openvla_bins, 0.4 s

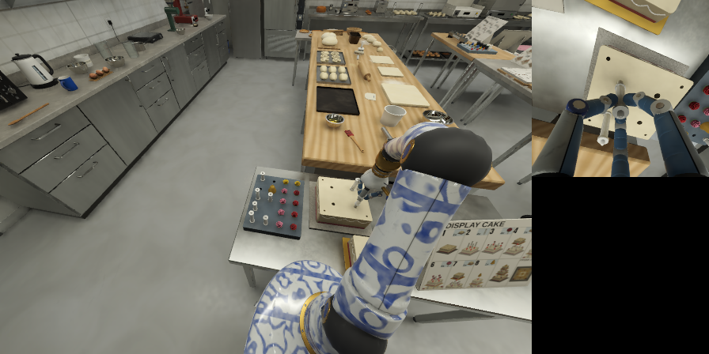R 399 80 752, 0 65 76, -95 -24 20, 10, tips 0 -13 146, 11 7 146, -12 7 146. Base. Camera 800, 0 -65 -76

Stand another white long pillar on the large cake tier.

128 138 139 128 128 128 0 128 128 128 128 128 128 128 128 128 128 128 128
